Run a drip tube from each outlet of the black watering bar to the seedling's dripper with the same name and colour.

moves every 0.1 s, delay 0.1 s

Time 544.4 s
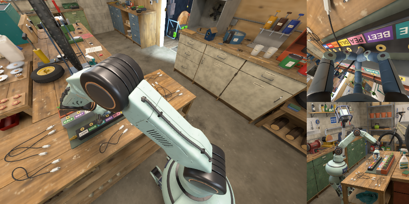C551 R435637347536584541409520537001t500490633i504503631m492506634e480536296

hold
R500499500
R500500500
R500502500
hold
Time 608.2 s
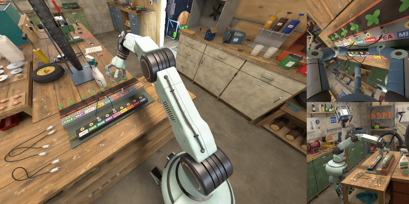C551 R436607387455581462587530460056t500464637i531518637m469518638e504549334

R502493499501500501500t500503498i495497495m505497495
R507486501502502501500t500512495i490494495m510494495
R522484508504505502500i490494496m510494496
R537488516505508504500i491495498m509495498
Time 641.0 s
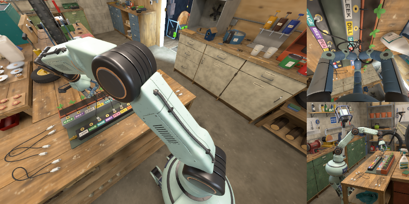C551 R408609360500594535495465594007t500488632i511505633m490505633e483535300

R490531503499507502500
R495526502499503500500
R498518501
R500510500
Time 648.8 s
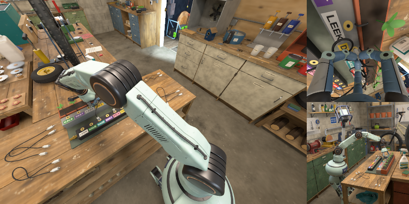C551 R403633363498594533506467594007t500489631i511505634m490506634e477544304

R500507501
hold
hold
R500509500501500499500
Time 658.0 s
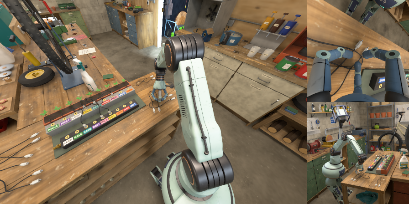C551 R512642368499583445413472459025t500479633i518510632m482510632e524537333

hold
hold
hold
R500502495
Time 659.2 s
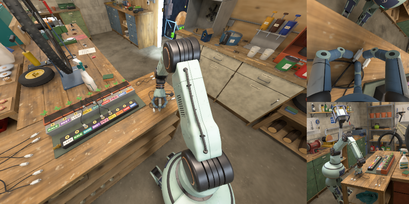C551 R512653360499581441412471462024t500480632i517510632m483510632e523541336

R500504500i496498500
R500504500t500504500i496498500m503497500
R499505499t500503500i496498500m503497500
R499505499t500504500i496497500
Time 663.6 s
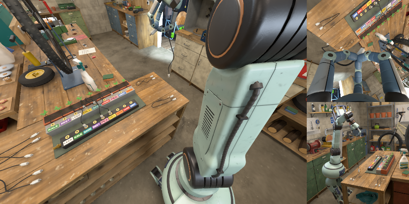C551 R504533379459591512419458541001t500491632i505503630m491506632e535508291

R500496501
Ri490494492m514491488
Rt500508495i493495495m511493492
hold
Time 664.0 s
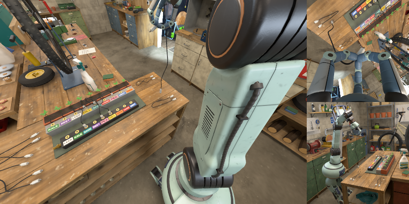C551 R504531379459590513419457540001t500491632i505503630m491506633e535508291

hold
Rt500509494
hold
hold
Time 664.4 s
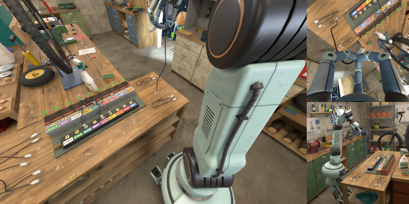C551 R504531379459590513419457540001t500491633i505503630m492506633e535508291

hold
hold
hold
hold
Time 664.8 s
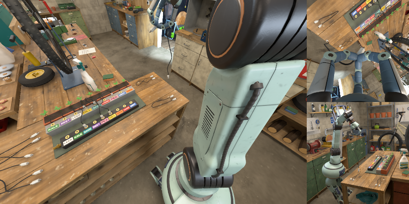C551 R504531379459590513419457540001t500491633i505503630m492506633e535508291

hold
hold
hold
hold
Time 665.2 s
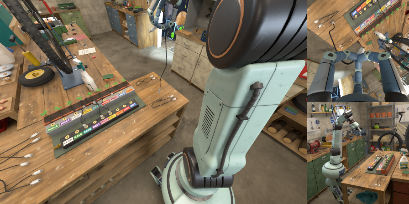C551 R504531379459590513419457540001t500491633i505503630m492506633e535508291

hold
hold
hold
hold
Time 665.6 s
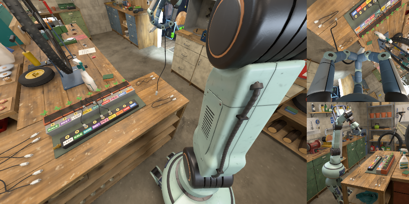C551 R504531379459590513419457540001t500491633i505503630m492506633e535508291

hold
hold
hold
hold
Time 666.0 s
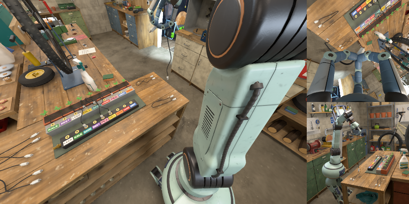C551 R504531379459590513419457540001t500491633i505503630m492506633e535508291

hold
hold
hold
hold
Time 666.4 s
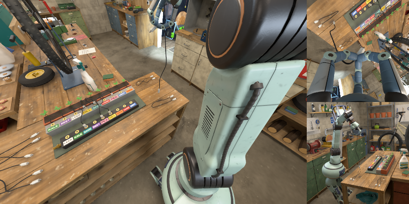C551 R504531379459590513419457540001t500491633i505503630m492506633e535508291

hold
hold
hold
hold
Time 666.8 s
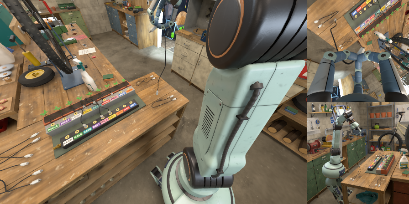C551 R504531379459590513419457540001t500491633i505503630m492506633e535508291

hold
hold
hold
hold
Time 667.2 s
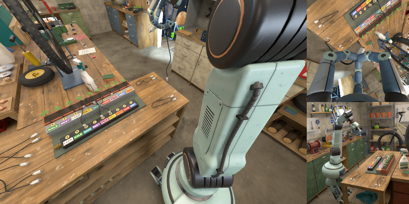C551 R504531379459590513419457540001t500491633i505503630m492506633e535508291

hold
hold
hold
hold
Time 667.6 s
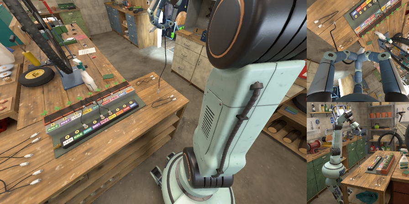C551 R504531379459590513419457540001t500491633i505503630m492506633e535508291

hold
hold
R502502493500501500500
R505506485499501499500
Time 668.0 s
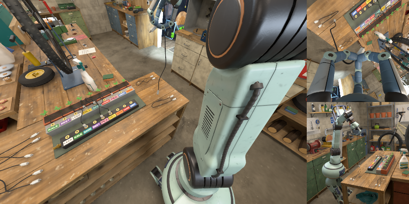C551 R504531379459590513419457540001t500491633i505503630m492506633e535508291

R508510473498504496500
R510514464497506492500
R509518458497507486500t500510493i491494493m513491490
R507523456499507482500t500511492i490493492m514491488
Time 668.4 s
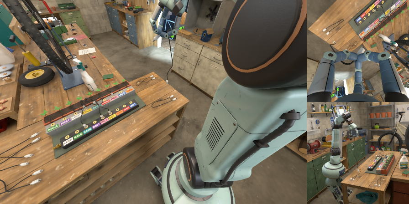C551 R508537366467594513419465547001t500491633i505503630m492506633e535505278

R502527458501503480500t500512491i488493490m515490486
R497530461502499480500
R491534466504494479500
R485538471506490479500
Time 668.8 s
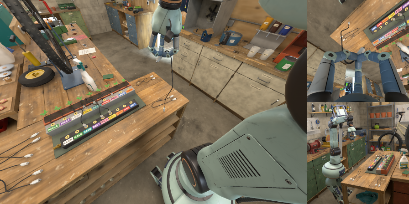C551 R508551347500599517412492547001t500491633i504503630m492506633e542503258

R478539478509486480500
R472539484510483482500
R467538489512481483500
R463535494513480485500
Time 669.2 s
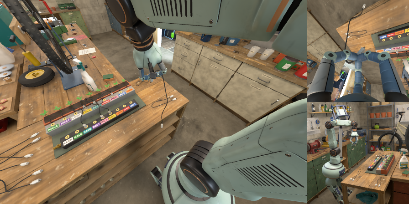C551 R499566340519593532405510529001t500491633i504503630m492506633e549503260

R459532499514481488500
R458529503513483490500
R457525506509487493500
R455523509505491496500
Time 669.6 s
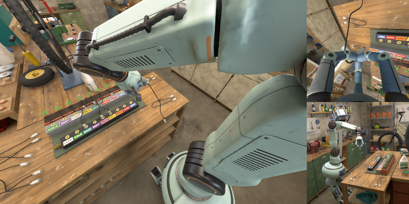C551 R479581341524579556403526505001t500491633i504503630m492506633e539504272

R455521512502496498500
R456520513
R458522512
R460525511
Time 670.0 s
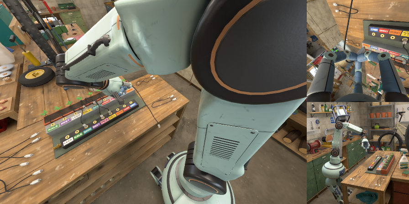C551 R462589345524578558404528502001t500491633i504503630m492506633e524506279

R463529511
R467532510
R473535508
R478536506501499501500
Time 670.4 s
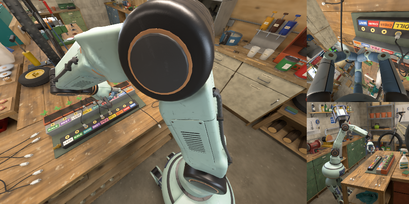C551 R445604350524578558404528502001t500491633i504503630m492506633e503515287

R483538505
R488539504
R493536503
R496530501
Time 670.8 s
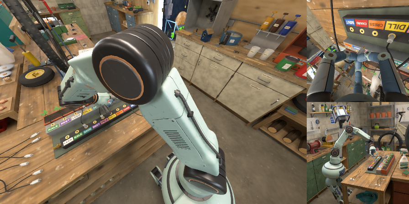C551 R440619352523578558404527502001t500491633i504503630m492506633e494521290

R498521500t500511492i490493492m514491488
R500512500t500509494i492495494m511492491
R500506500
hold
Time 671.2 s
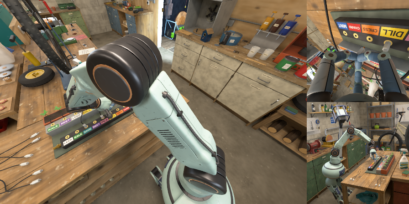C551 R439627352523578559404527501001t500491633i504503631m492506633e489525292

hold
hold
hold
hold
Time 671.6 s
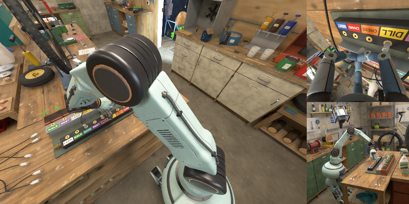C551 R439627352523578558404527501001t500491633i504503631m492506633e489525292

hold
R501504499
R502510498
R501514498
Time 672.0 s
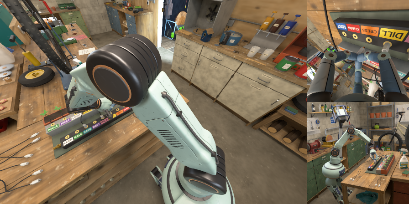C551 R439628352523578558404527501001t500491633i504503631m492506633e489525292

R500516499501500499500
R500513499
R500509500500500500500
R501506500
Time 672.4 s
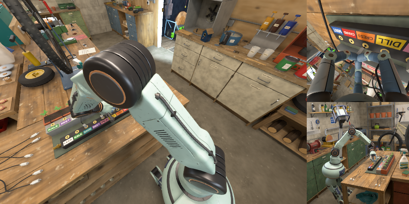C551 R439634351523577559404528502001t500491633i504503631m492506633e487528293

R501505500
R500503500
Rt500510492i491494492m513491489
Rt500512491i489493491m515490487
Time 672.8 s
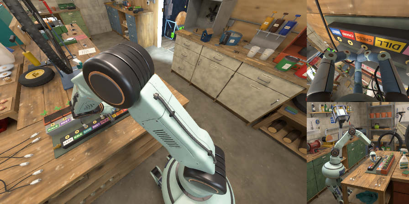C551 R439635351523577559404527502001t500491633i504503631m491506633e486529293

Ri488492490m516490486
hold
hold
hold
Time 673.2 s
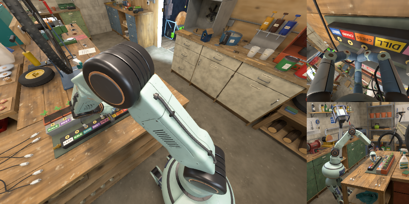C551 R439635351523577559404527502000t500491633i504503631m491506633e486529293

R500504500
R500506500
R500509500
R500512500
